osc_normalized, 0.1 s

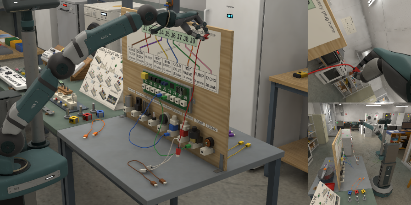R 384 671 653, 52 49 -70, 2 81 58, 5, tips 15 33 124, 16 60 126, 7 45 63. Base. Camera 1600 -596 995, -72 61 -33, 64 77 -1

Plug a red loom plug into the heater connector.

[0.001, 0.002, -0.004, 0.000, 0.000, 0.000, 1.00, 0.000, 0.000, 0.000, 0.000, 0.000, 0.000, 0.000, 0.000, 0.000, 0.000, 0.000, 0.000]
